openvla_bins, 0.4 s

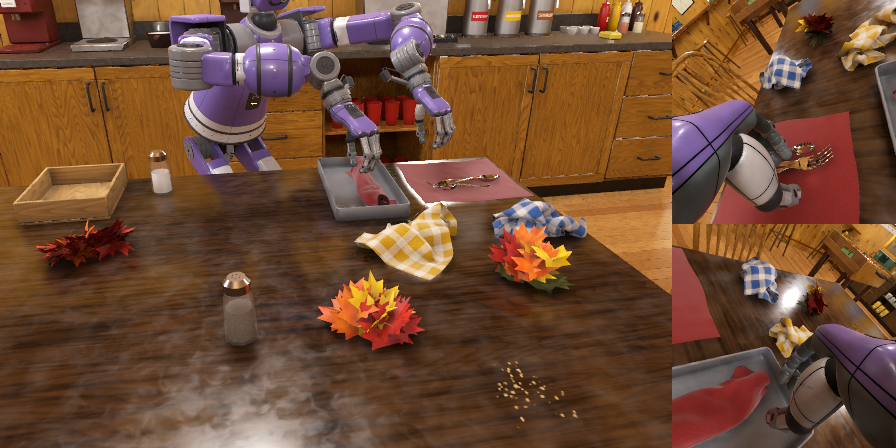R 59 -139 1194, 1 90 43, 72 30 -63, 30, tips 15 24 125, 21 70 125, 4 70 126, -13 70 122. L 241 -213 1346, 1 90 44, -64 -33 69, 31, tips 15 -24 124, 21 -70 125, 4 -70 125, -13 -71 122. Base. Camera 1258, 0 -90 -44

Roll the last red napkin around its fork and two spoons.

128 128 128 128 128 128 82 128 128 128 128 128 128 128 128 128 128 128 128 128 128 128 128 128 128 83 128 128 128 128 128 128 128 128 128 128 128 128 138 172 115
